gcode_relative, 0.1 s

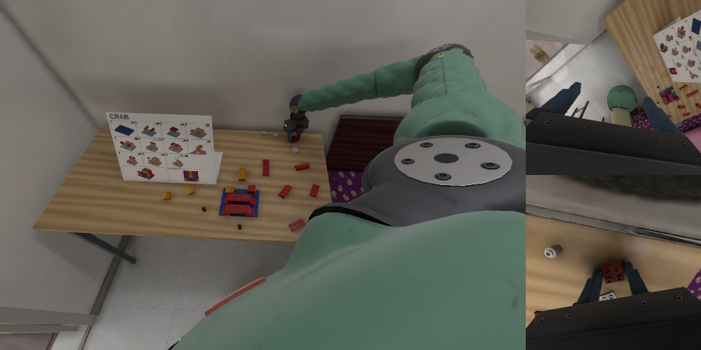R 641 -683 735, 0 0 -100, -32 -95 0, 41. L 733 322 1316, 0 0 -100, 0 -100 0, 110. Head -39 54. Camera 119 -48 1551, 45 -37 -82, -63 -78 0

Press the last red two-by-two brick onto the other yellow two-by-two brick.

G4 P0
